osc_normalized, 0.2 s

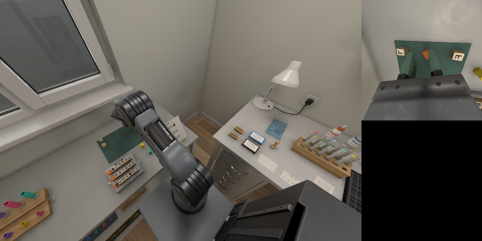R 625 -35 75, 20 -34 -92, -97 -18 -14, 30. Base. Camera -3 113 742, 48 -45 -75, -69 -73 0

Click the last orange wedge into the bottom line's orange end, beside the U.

[0.012, 0.010, -0.010, 0.220, -0.062, -0.478, 0.36, 0.000, 0.000, 0.000]
